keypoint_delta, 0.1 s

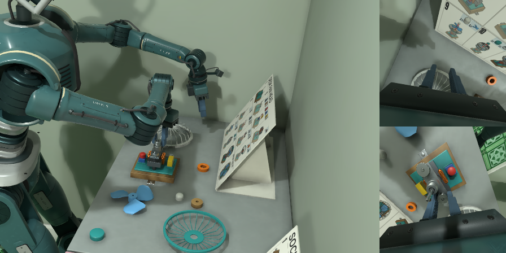R -40 789 1389, 0 100 -1, -90 1 44, 23. L 108 770 1604, 21 98 3, 16 0 -99, 32. Base. Camera 882, 4 46 89, 100 -8 0

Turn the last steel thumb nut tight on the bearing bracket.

R500500499498500476502500528 L500500500 B500500500
